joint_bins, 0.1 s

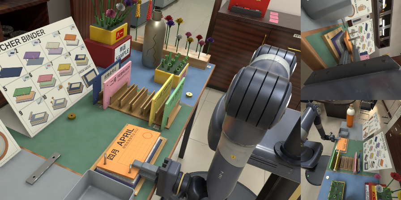R joints -83 82 97 -98 88 -90, 325 331 39, 100 1 -4, 4 0 100, 13. Torso joints 509. Base. Camera 158 784 621, 26 -77 -58, -91 -40 11

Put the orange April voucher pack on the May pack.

127 128 130 129 128 131 52 128 128 128 128
